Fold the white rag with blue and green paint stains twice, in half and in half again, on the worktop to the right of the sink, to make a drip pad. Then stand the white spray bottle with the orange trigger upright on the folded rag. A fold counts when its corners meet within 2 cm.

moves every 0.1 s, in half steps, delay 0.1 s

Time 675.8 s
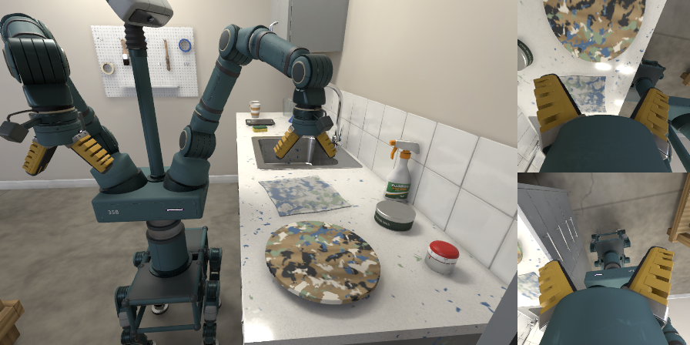C524 R410551364500600500400500491087e358493431 L529555399500600500400500491087e484492469

hold
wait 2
Le491498494
hold
hold
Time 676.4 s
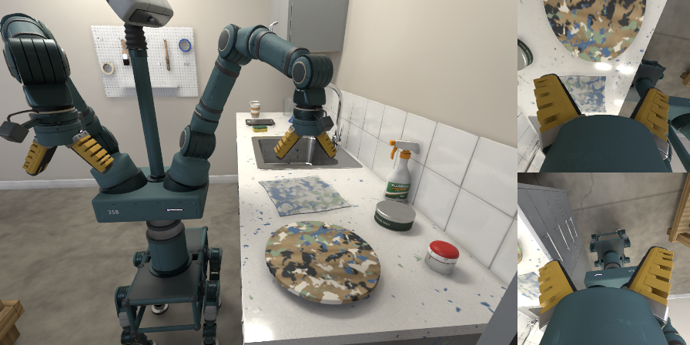C524 R410551364500600500400500491087e358493431 L529555399500600500400500491087e483492469

Le491496494
hold
Le488496491
hold
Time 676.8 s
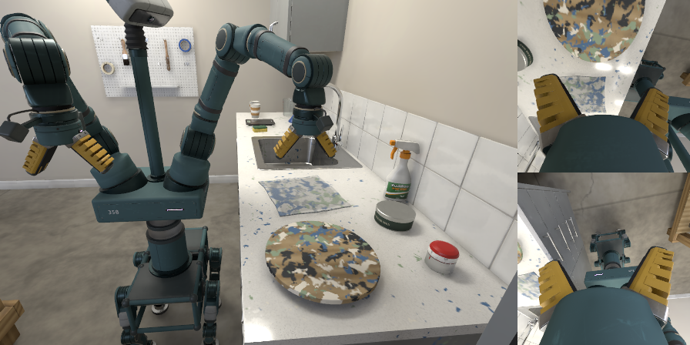C524 R410551364500600500400500491087e358493431 L528555399500600499400500491087e482491468

Le488496491
hold
Le486496490
hold
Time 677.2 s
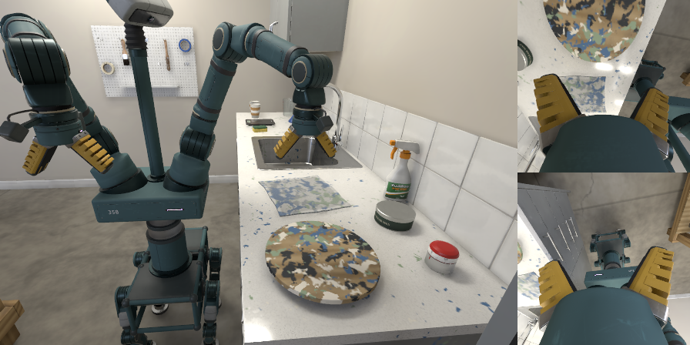C524 R410551364500600500400500491087e358493431 L528555399500600500400500491087e480491466

Le483496485
Le481496485
Le480496482
R503502503500498500460 L501500502500498500460e483496487
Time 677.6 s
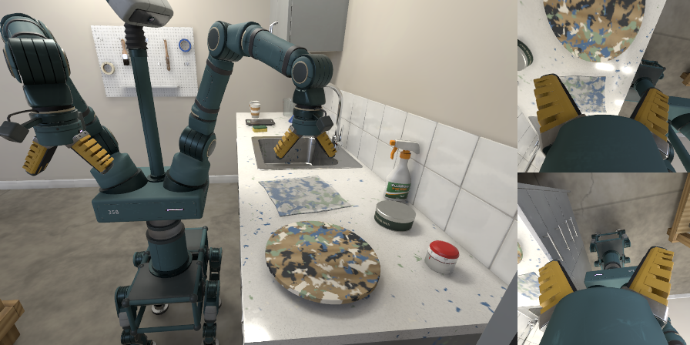C524 R410551364500600500400500491087e358493431 L529555399500600500400500491087e477490464

R517508523500492500460 L506506516500494500460e495496505
R536518546500484500460 L510516535500486500460e508498527
R556530574500474500500 L518526558500476500460e519498548
R572538592500466500460 L525532574500468500468
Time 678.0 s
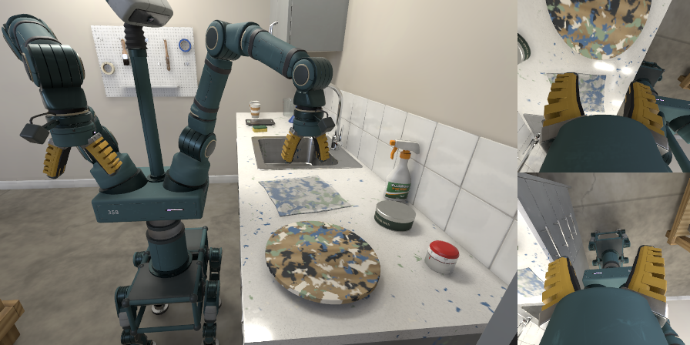C524 R415554370500600500401500484065e359493432 L530557404500600500401500484051e475489464

R578542600500462500478 L528536584500462500500
R581544603500460500500 L527540587500458500500
R580542601500460500500 L527540587500458500500
R582542601500458500500 L529540590500456500500
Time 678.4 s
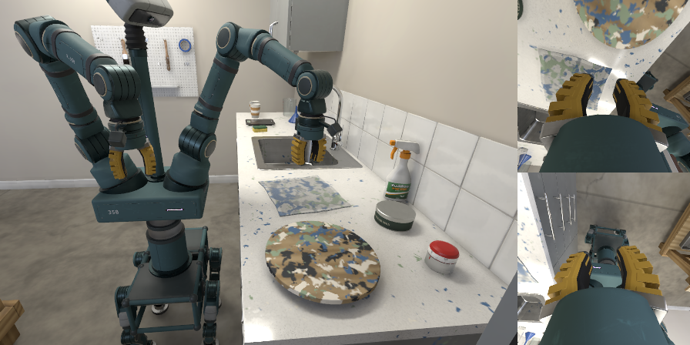C524 R431562391500600500409500458032e363491436 L535565421500600499409499458032e481490479

R580542601500456500500 L529540588500456500500
R577542602502456500500 L529540588502456500500
R578542600502458499500 L527540587502456499500
R578542598500458498500 L528540585500456498500
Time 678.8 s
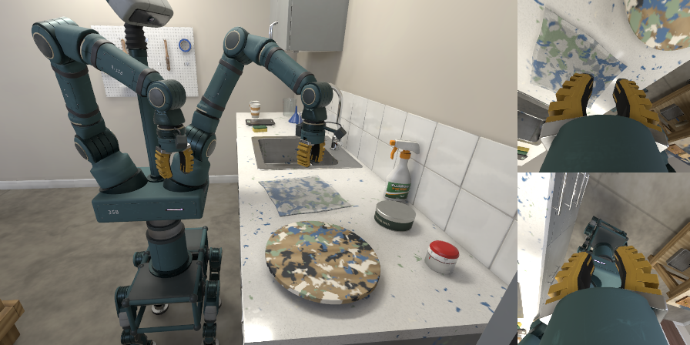C524 R447571412499600500427499432032e372491438 L541573439500600500427499432031e485492492

R578542600500456500500 L527540587500456500500
R578542600500456500500 L529540588500456500500e499504518
R580542601500456498500 L529540588500454500500e501502511
R578542600500458498500 L528540585500456500500e502502500
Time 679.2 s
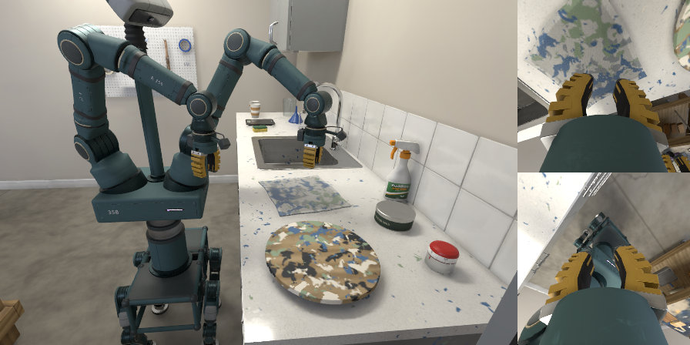C524 R463580433499600500451499413032e386495440 L547582457500600500452500412031e485493498

R578542600500458500500 L527538587502456500500e506502500
R578542598500458500500 L528538585502456500500e515510516
R580542601500458498500 L530540586500456500500
R579544603500458498500 L529542590500458498500
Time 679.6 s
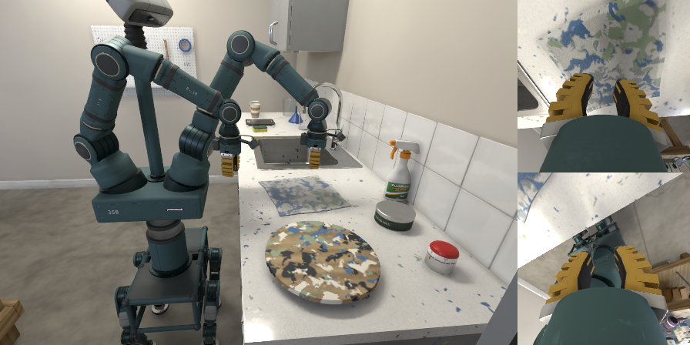C524 R480588453499600500480499402032e402501445 L553590475499600500482500402031e486494499

R579542603500458498500 L529540590500458498500
R578542598500460500500 L528538585500460500500
R578542598500462500500 L525538581500462500500
R573540595500466500500 L523534574500468500500
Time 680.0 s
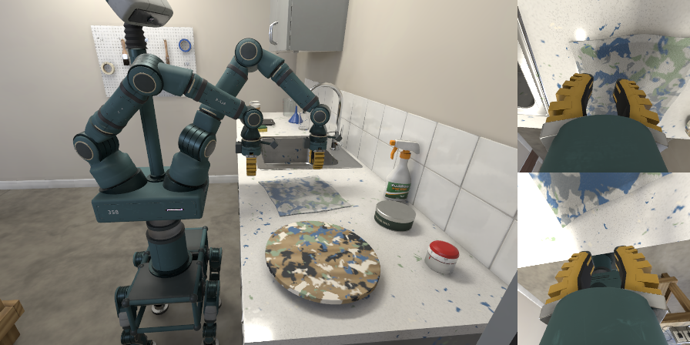C524 R496597474499600499509500400032e419513453 L558598493500600500511500401031e491499508

R557532576500472498500 L517524556502476499500
R541522552500480498500 L511516538502484499500
R521510524 L506506516500492500500
hold
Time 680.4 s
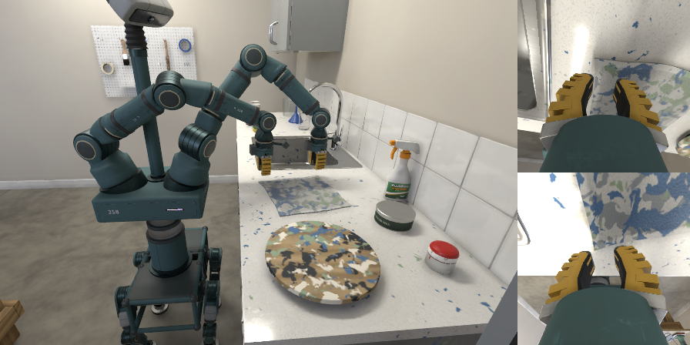C524 R507603489500600500527500404032e431525463 L562603503500600500527500404031e494504514

hold
R500498498
hold
L500500500
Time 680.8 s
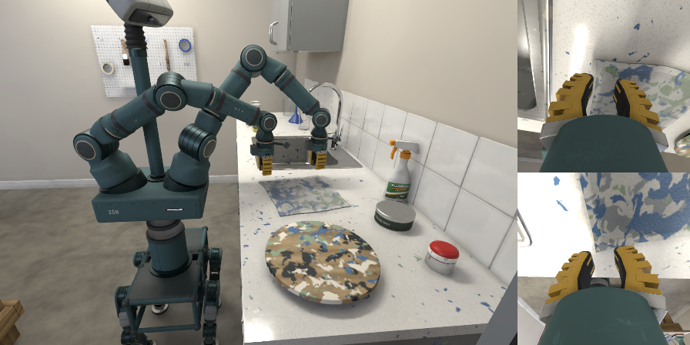C524 R507603489500600500527500404032e431526464 L562603504500600500527500404031e495505515

hold
R500510500500498500500 L500510500
R500528498 L502528499
R501544496 L503544497
R503550497 L503550495
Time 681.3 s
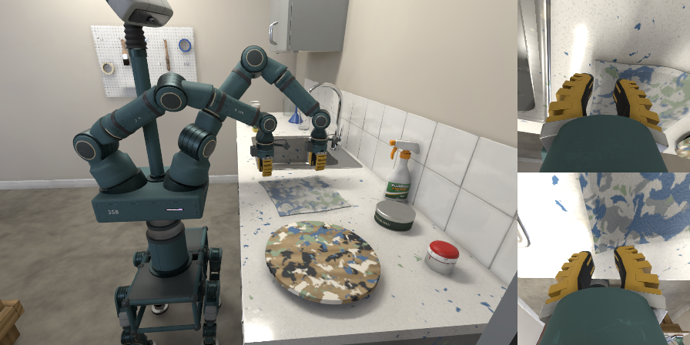C524 R507606489500600500527500404032e432527463 L562606504500600500527500404031e496506516

R503548497 L503548497
R502544499 L503542497
R500530498 L502530499
R500516498 L500516500
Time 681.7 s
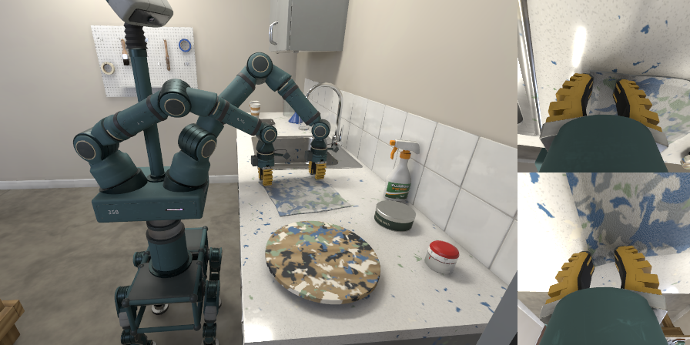C524 R508616488500600500527500404032e435532463 L563616503499600500527500404031e501512519

hold
hold
R501506496500500502490 L500504498502500500490
R502504492500500502490 L503502495502500500490
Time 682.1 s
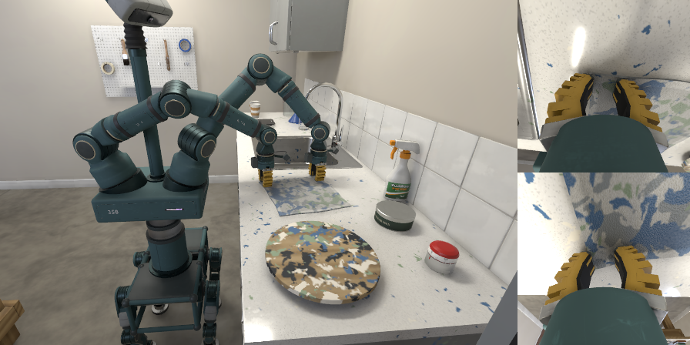C524 R508616488501600500527500404031e435532463 L563616503500600500527500404031e501512519

R503502488502500500490 L504502491500500500490
R503502488502500500490 L503502488
R503502488500500500490 L502502490500500500490
R502502490500500500491 L502502490502500500490
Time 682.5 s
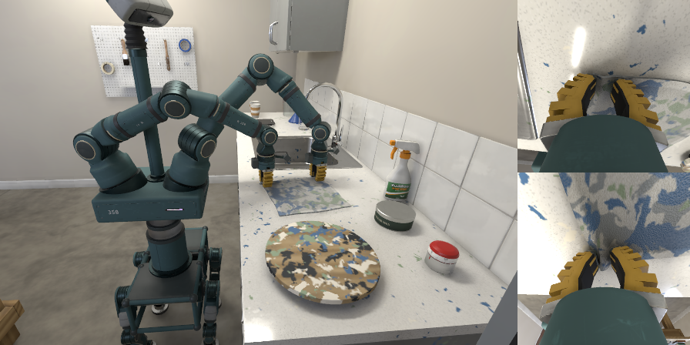C524 R508616486500600500527500404017e435532462 L563616501500600500527500404023e501512518

R503502488500500500492 L504500491502500500492
R503496488502500500495 L505496487502500500492
R505474479504502499495 L507474481504500501495
R508450469511502497500 L507450471510500502500
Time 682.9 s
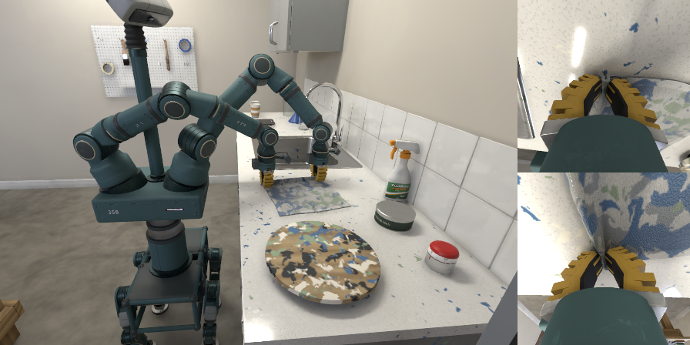C524 R508616484500600500527500404005e435532461 L564616499500600501527501404009e502512517

R509438457514502493500 L509438457512500503500
R509440449516502494500 L511440447514500503500
R513450441516502494500 L515450442513500505500
R517458434516500494500 L517458434513500505490
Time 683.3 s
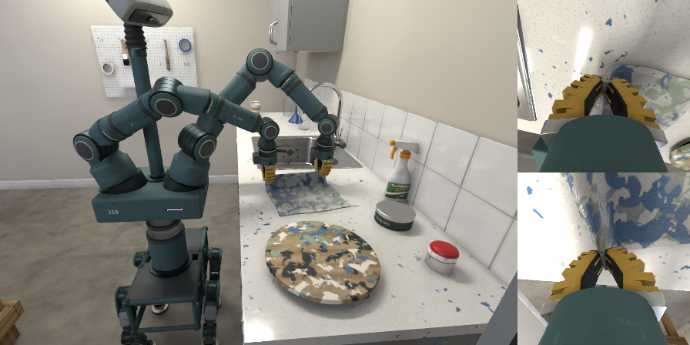C524 R510605476504600509526508404005e431528453 L566605491498600508527508404006e501507509

R516472430516500496500 L518472430512500503500
R517484426516502496500 L519484426512500503500
R517500426516502494500 L518500428514500503500
R518514428514502493500 L518512428514500503500
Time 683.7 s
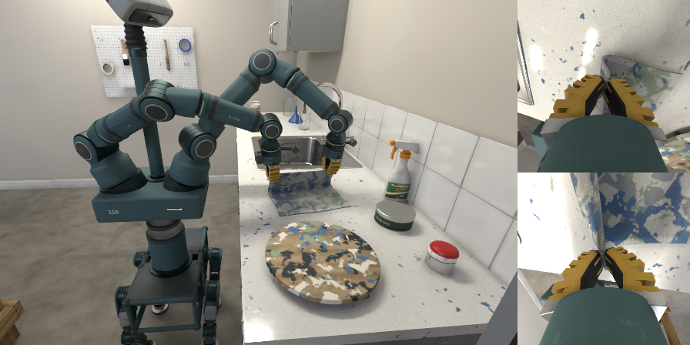C524 R514598462508598520526518405004e428531442 L569598477495598517527517405002e506509503

R516526436514502493500 L517524434512500503500
R515534442514502495500 L515532442512500503500e549554477
R511540449514502495500 L512540452512500503500e545556478
R509544457514502495500 L510544459510500502500e541554477
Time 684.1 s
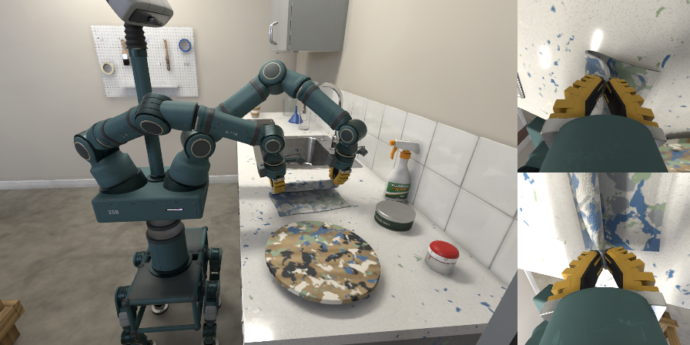C524 R517603448512595530526526407004e428539434 L573602463493596526526527407002e516519497

R506546467512502495500 L508546467510500502500e536552480
R506540477509500496500 L506540475508500500500e532550489
R503526488507500498500 L503526488
R501510496 L501510496502500500500
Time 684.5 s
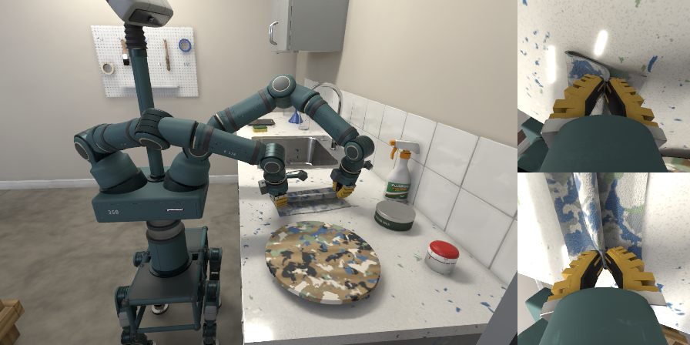C524 R519612441515591538526533409004e429548428 L574611456491594532526534409002e523530493

hold
hold
hold
hold
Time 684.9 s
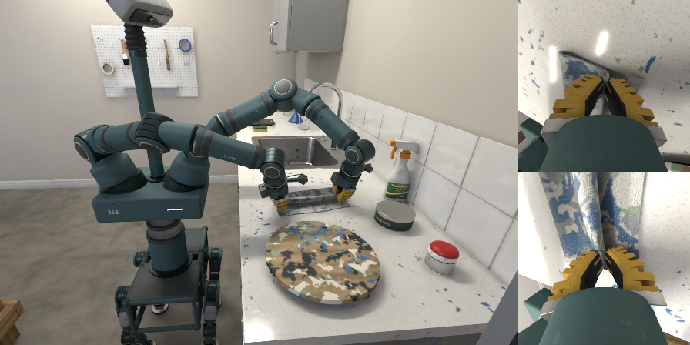C524 R519613440516591539526535410004e429550428 L574613455491594533526535410002e524531493

hold
L501500502
hold
hold
hold
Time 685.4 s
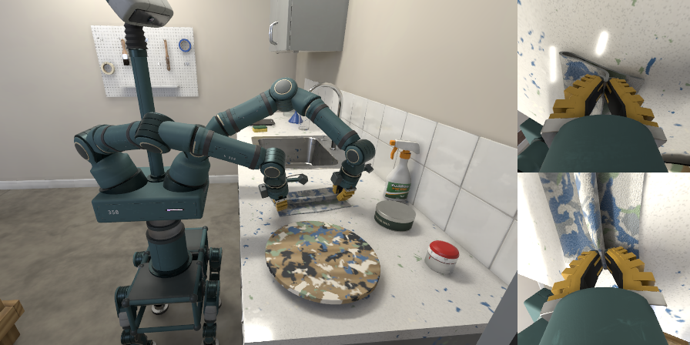C524 R519613441516591539526535410004e429550428 L574613456491594533526535410002e524531493

R499500496500500500533 L501498496500500500536
R501498494 L501498494
R502496492 L502496492
R502490490 L502490490
R503470486 L503472486
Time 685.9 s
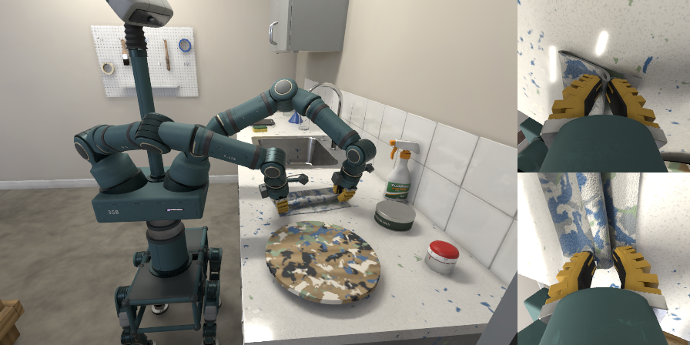C524 R519612439516591539526535410037e429550428 L575612455491594533526535410016e524531493

R501450482 L504452483500504500500
R487436476498504501500 L503440486495520503500
R465434468495506503500 L501440494490540506500
R432440460492510506500e434422459 L499456506488554507500
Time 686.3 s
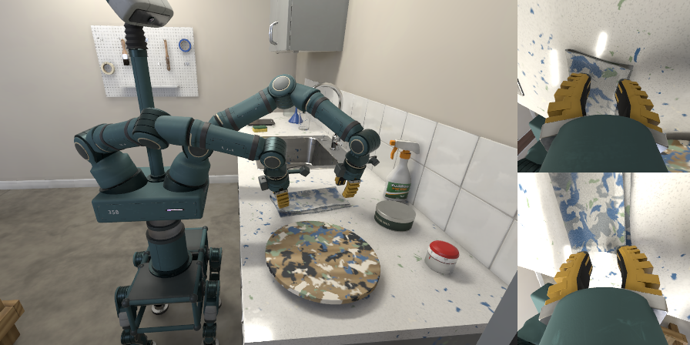C524 R516600434516591537523533409038e426543426 L576601452493595531513532406038e522527493

R404448455490514508500 L498470510488564507500
R391454452487518509500 L495482511488566507500
R385456450487518509500 L497488514485566509500
R388458453487516509500 L496494516485564509500
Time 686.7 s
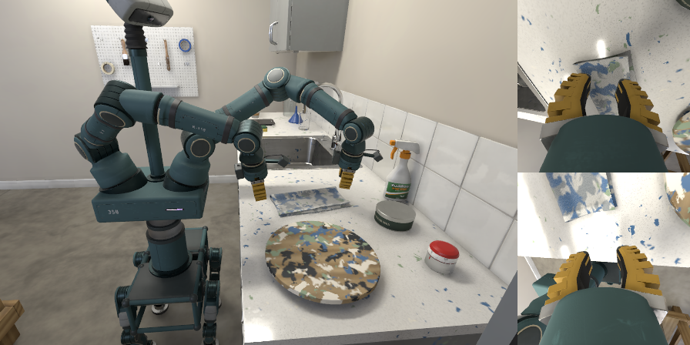C524 R498591426515595529513527405038e412528419 L575596454500597525473524407038e519523497

R386460453487516511500 L496500516485566509500
R384460452487518511500 L494506515485568509500
R386464453489518512500 L496510516487566509500
R385468450489518512500 L496514516487566509500
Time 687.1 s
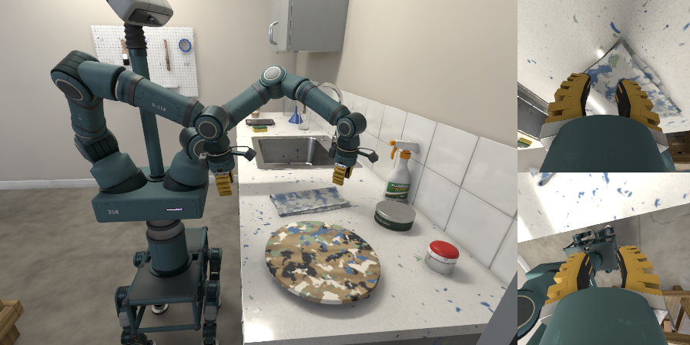C524 R475583416512598519499519402038e392512418 L574597457503599513432512427038e516522506

R383472448487516511500 L497518514485566509500
R385474450487516511500 L497518514486562507500
R385474450487518511500 L497518514488558507500
R387478451487518511500 L498510508493536504500
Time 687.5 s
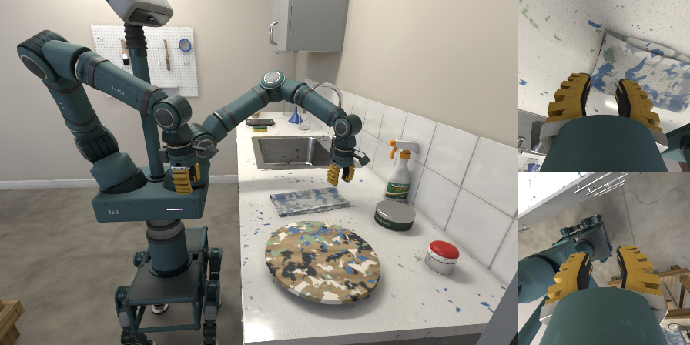C524 R451578406506599509486510401038e373501422 L573600460501600503407502464038e515527515

R391480452489516510500
R412484463492512508500
R440488475494508507500 L500500500500500500500
R472494487497504505500
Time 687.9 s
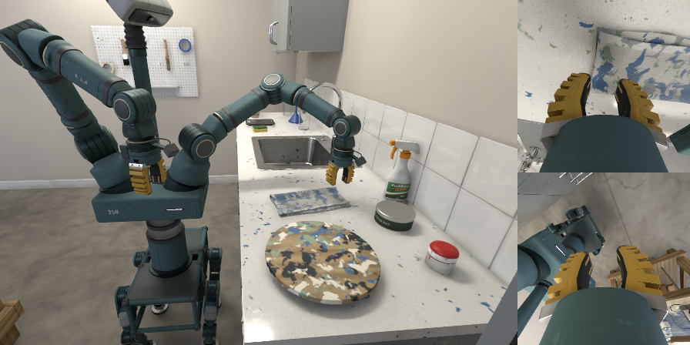C524 R431574397501600501475501403038e359495428 L573601460500600500403500474038e516529518

hold
hold
hold
hold
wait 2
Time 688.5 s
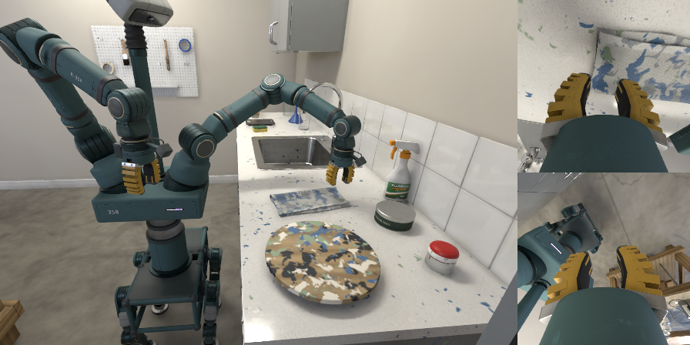C524 R429573396500600500474500403038e357494429 L573601461500600500403500474038e516529518

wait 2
L498520500
L498540500
L498554500
L500554500
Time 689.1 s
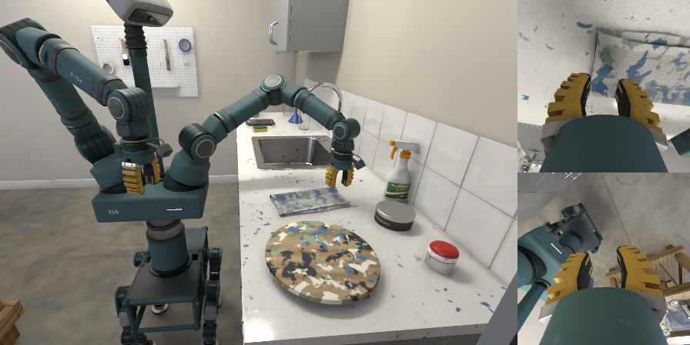C524 R429573396500600500474500403038e358494429 L573605460500600500403500474038e517531518

L500548500
R500500500 L500540500
L500524500
hold
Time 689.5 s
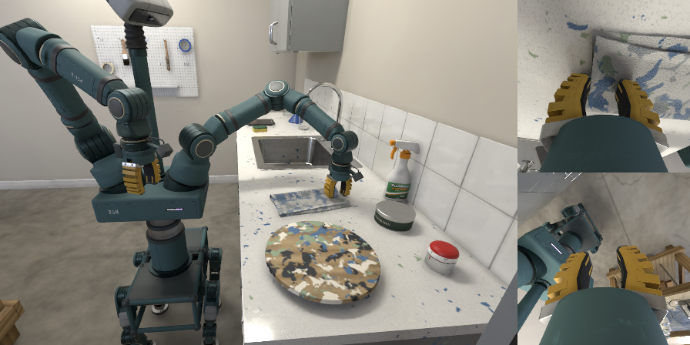C524 R429573396500600500474500403038e358494429 L573615460500600500403500474038e519536518

hold
L496504499500502500490
L492504498500502500490
L490502498500500500490
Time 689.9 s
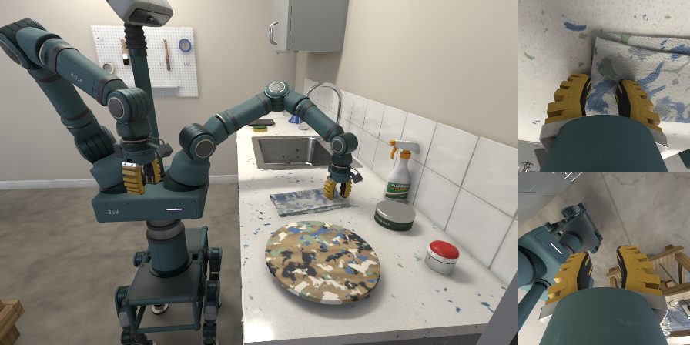C524 R429573396500600500474500403038e358494429 L573616460500600500403500475037e519536518

L490502498
L490502498
L490502498500500498490
L490502498500500500490
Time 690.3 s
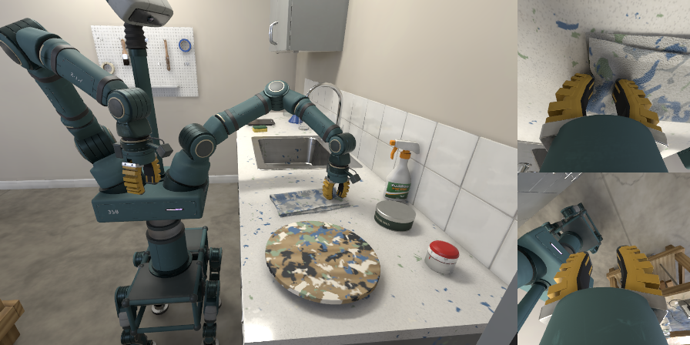C524 R429573396500600500474500403038e358494429 L571616460500600500403500475029e519535518

L490496499500500498490
L480474497501500494490
L471450493502500490493
L458436487503500488493
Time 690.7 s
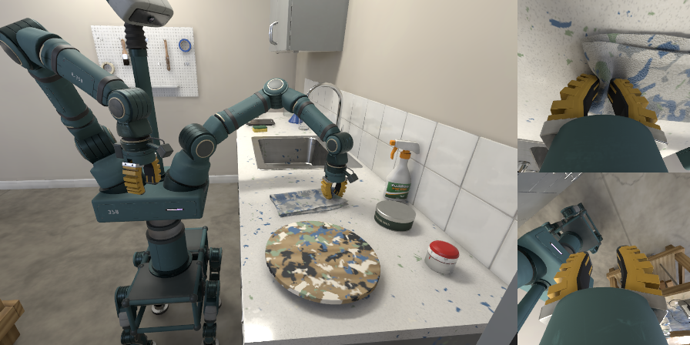C524 R429573396499600500474500403038e358494429 L567612459502600501403503475011e515529519

L452438488503500488495
L442446485503500488500
L436454484503500488500
L431468480505500487500
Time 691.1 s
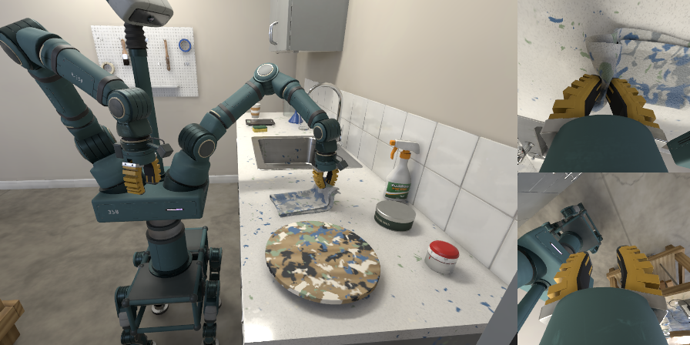C524 R429573396499600500474500403038e358494429 L559601457510599502404510475007e508518518

L429482480505500487500e455450482
L426498481503500488490
L430510484503500488500
L436520484503500488500
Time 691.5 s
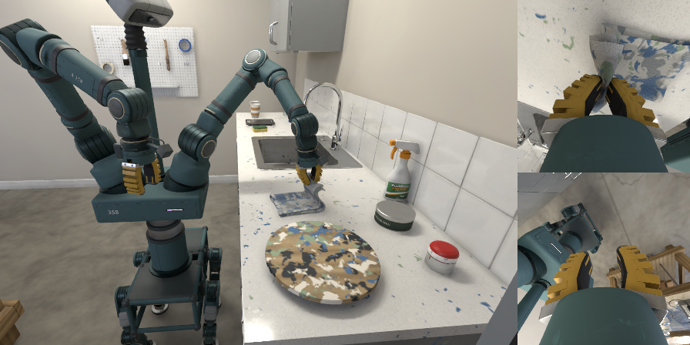C524 R429573396499600500474500403038e358494429 L544597453520598505405520475005e498507514

L442530483503500488500
L452538486502500490500
L461542490502500490500e496480441
L469542492502500490500e504488443
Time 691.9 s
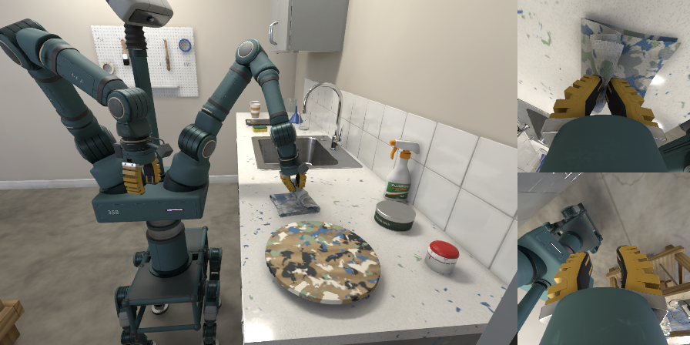C524 R429573396500600500474500403038e358494429 L532603450528596508407529476004e494500504

L475538494502500492500e511498455
L486524497e508502475
L496510499
hold
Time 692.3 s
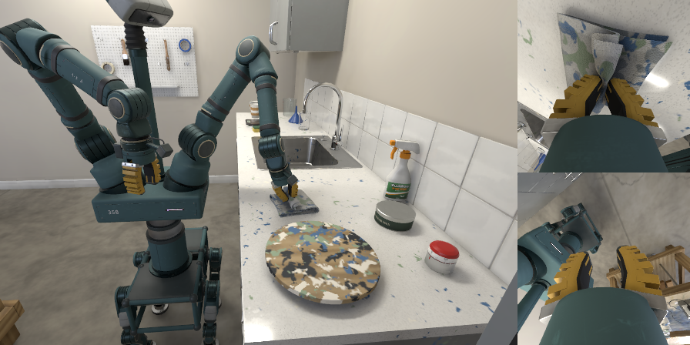C524 R429573396500600500474500403038e358494429 L527610448533594509409534476004e495499495

hold
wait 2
L498498500500500500540
L494498499500500500540
L490496498500500500540
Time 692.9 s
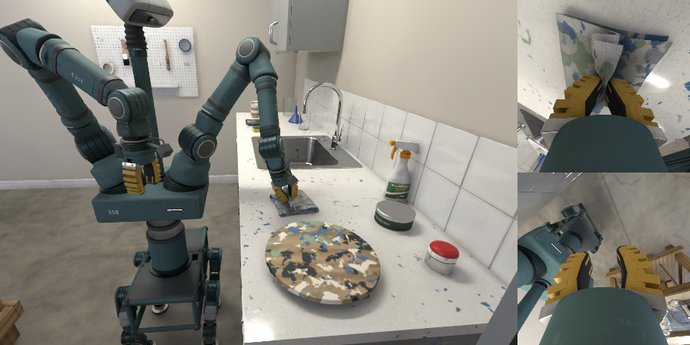C524 R429573396500600500474500403038e358494429 L527610448533594509409534476004e495499495

L490492498500500500540
L488480497498500508523e486494521
L486466497496500517500e494506556
L488452497494500523500e505522588
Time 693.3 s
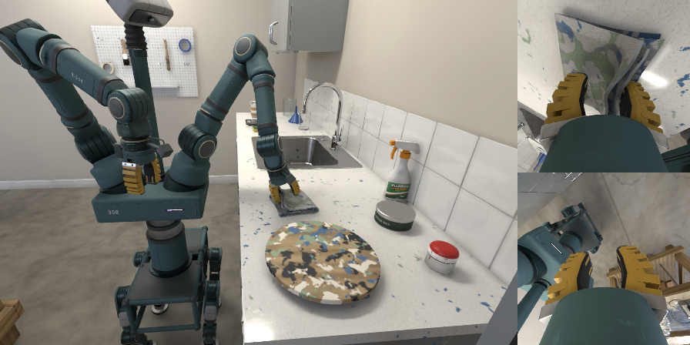C524 R429573396500600500474500403038e358494429 L524608448531595509408532476045e493497495

L492438498493500527500e512538600
L500420498493500529500e512546600
L515408500493500527500e509542581
L524408502494500523500
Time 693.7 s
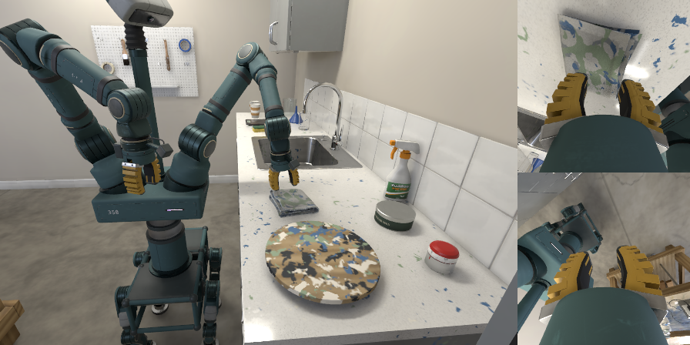C524 R429573396500600500474500403038e358494429 L523595447514599504404514475045e494504514

L522428502496500517500
L516452500497500512500
L508478500
hold
